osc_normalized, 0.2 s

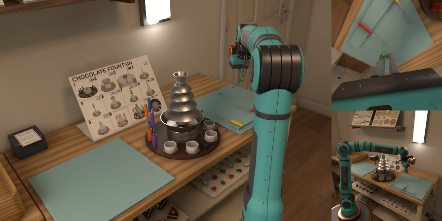R 401 -551 184, 16 -17 -97, 71 70 0, 12. Camera -136 676 729, 56 -69 -47, -79 -61 -5

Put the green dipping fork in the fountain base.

[0.125, 0.134, 0.053, 0.134, 0.117, -0.149, 0.88]
